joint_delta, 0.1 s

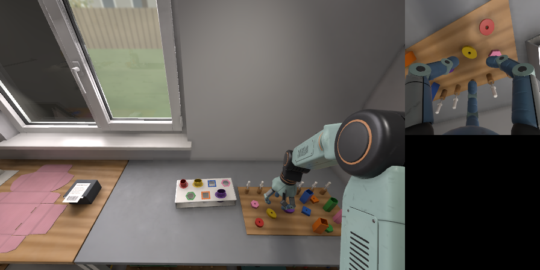R joints 13 32 107 3 37 -52, 461 -108 147, -1 1 -100, 80 59 0, 52, tips 0 -34 146, 30 17 146, -30 17 146. Torso joints 310. Base. Camera 57 213 799, 81 3 -58, 4 -100 0

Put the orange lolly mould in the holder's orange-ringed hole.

R562504502500494417501t500499500i500500500m499500500 B500500500
